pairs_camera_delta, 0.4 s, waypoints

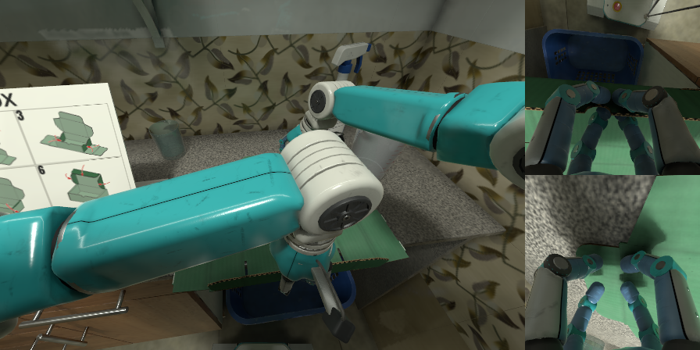R 80 -47 560, -25 45 86, -65 57 -49, 30, tips 0 -22 123, 19 0 122, 0 21 123, -21 0 123. L 53 156 322, 0 71 71, -53 60 -60, 0, tips 0 9 121, 12 0 120, 0 -5 122, -6 0 122. Base. Head 0 45. Camera 383, 0 -71 -71

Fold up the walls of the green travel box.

R: position x=+1 y=+4 z=+3 rotation rx=+0.0 ry=+0.1 rz=+0.0 grip=+1 thumb thumb_x=+0 thumb_y=+0 thumb_z=+0 index index_x=+5 index_y=+0 index_z=+2 middle middle_x=+0 middle_y=+1 middle_z=+0 ring ring_x=-1 ring_y=+0 ring_z=+0 | L: position x=+0 y=-1 z=+0 rotation rx=-0.3 ry=-0.1 rz=-0.1 grip=-1 thumb thumb_x=-1 thumb_y=-21 thumb_z=-15 index index_x=-25 index_y=+0 index_z=-17 middle middle_x=+0 middle_y=+35 middle_z=-37 ring ring_x=+39 ring_y=+0 ring_z=-47 | base forward=+0 left=+0 turn_left=+0.0
